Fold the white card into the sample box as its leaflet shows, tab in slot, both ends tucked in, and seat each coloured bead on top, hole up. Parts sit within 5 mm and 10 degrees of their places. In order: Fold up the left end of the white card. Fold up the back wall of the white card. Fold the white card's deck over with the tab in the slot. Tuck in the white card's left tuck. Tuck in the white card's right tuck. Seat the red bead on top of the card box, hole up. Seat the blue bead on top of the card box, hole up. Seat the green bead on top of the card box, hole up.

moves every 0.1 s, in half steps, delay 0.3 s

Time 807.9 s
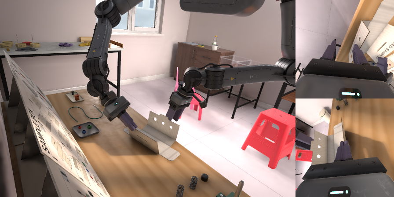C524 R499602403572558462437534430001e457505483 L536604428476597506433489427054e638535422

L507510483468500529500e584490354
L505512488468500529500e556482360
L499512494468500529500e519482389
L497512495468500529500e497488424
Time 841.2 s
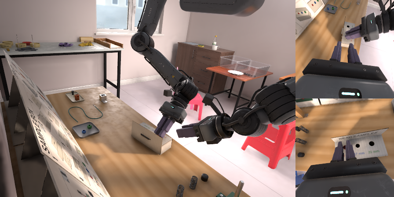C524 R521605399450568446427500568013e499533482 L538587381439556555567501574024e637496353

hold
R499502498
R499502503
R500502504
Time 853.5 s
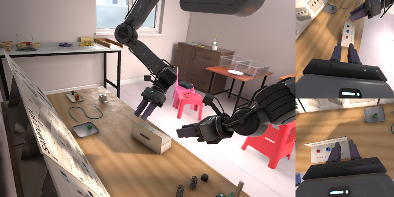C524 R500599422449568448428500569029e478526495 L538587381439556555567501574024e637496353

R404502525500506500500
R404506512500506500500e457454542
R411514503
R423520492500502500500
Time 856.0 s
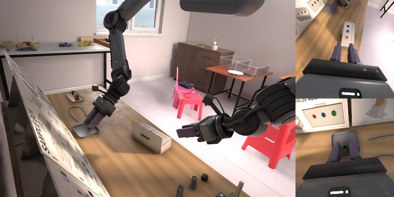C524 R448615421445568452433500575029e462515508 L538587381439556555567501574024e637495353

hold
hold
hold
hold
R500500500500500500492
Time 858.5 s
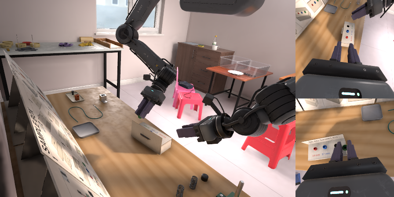C524 R503600423450569447427500569018e480528500 L538587381439556556567500574024e637495353

hold
hold
hold
R490500490
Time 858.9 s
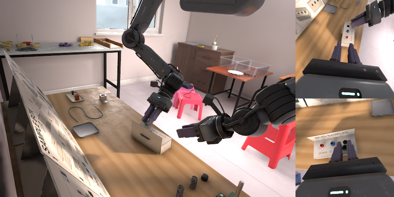C524 R509604418450568447427500568018e487531496 L538587381439556555567500574024e637495353

R481500481
R480502479
R483506486
R492510493
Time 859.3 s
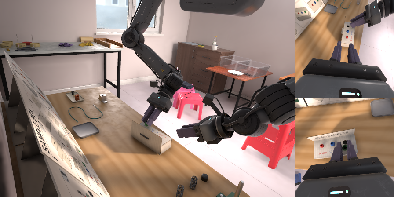C524 R508604417450568447427500568018e486531496 L538587381439556556567500574024e637495353

R496510497
R500508500
R500506500
R499504498
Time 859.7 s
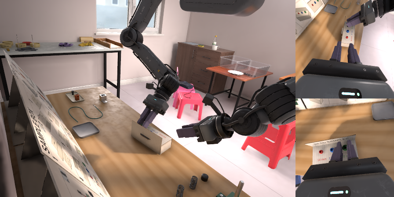C524 R505605413450568447427500568018e485530497 L538587381439556555567501574024e637495353

R499502498
hold
R500502504
R502502504
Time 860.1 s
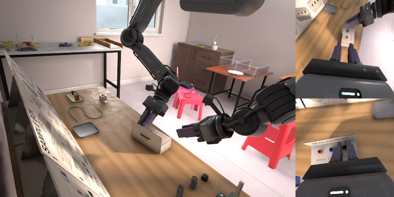C524 R505606413450568447427500568018e485530497 L538587381439556555567501574024e637495353

R504502500
hold
R500502500
hold
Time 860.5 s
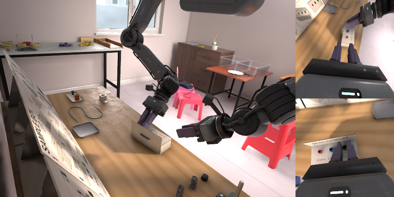C524 R505606413450568447427500568018e485530497 L538587381439556555567501574024e637495353

hold
R498502501500500500510
hold
hold
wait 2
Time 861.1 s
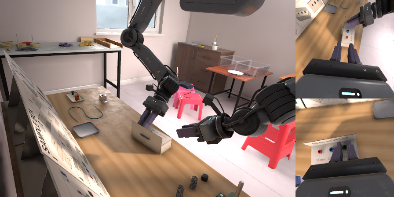C524 R505606413450568446427500568018e485530497 L538587381439556555567501574024e637495353

R500502500
R500500500
R501494502
R501486502
R499470507
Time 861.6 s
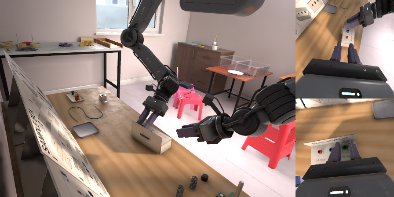C524 R505607413450568447427500568028e485530497 L538587381439556555567501574024e637495353

R494456519
R479456537504492495500
R461460549511484492500
R446466555515482490500
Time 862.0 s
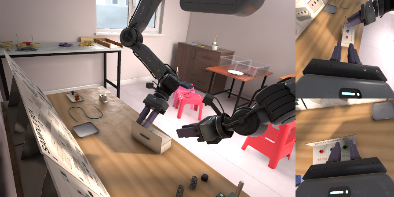C524 R505603414450568447427500568028e484530497 L538587381439556555567501574024e637495353

R445472553513482491500
R452478546510486492500
R460484535506490494500
R478492519
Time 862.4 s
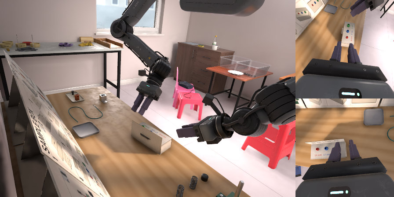C524 R497594424459575447421500561028e468520509 L538587381439556556567501574024e637495353

R494498506
hold
hold
hold
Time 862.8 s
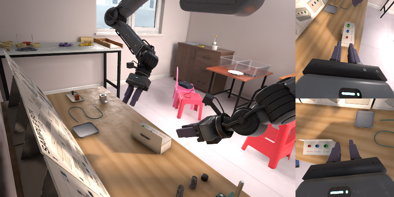C524 R489590432466579448416500555028e460510523 L538587381439556556567501574024e637495353

hold
hold
hold
hold
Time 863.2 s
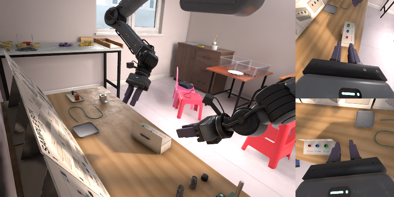C524 R489590432466579448416500555028e460510523 L538587381439556555567501574024e637495353

hold
hold
hold
hold
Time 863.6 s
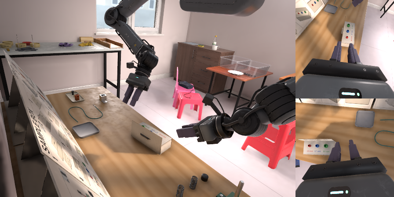C524 R489590432466579448416500555028e460510523 L538587381439556555567501574024e637495353

hold
hold
hold
hold
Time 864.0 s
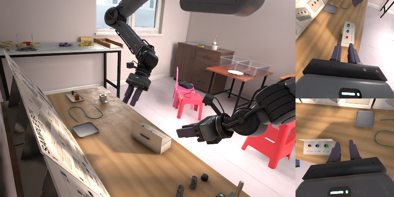C524 R489590432466579448416500555028e460510523 L538587381439556555567501574024e637495353

done
